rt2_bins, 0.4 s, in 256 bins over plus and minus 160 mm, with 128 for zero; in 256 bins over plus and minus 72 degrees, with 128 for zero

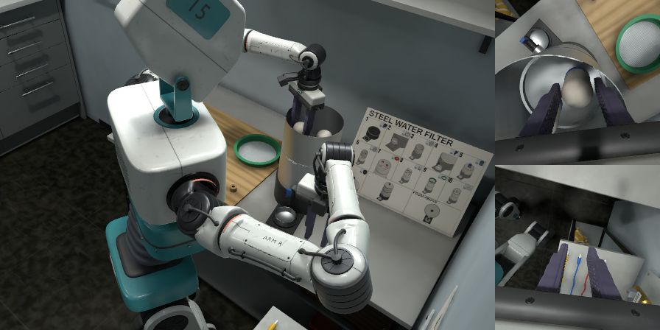R 332 -254 273, 0 0 -100, 54 -84 0, 32. L 508 144 271, -1 0 -100, -3 100 0, 56. Base. Camera -148 -803 1119, 34 67 -66, 91 -41 5

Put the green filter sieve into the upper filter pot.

0 128 128 128 128 128 128 191 128 128 186 128 128 128 144 128 128 128
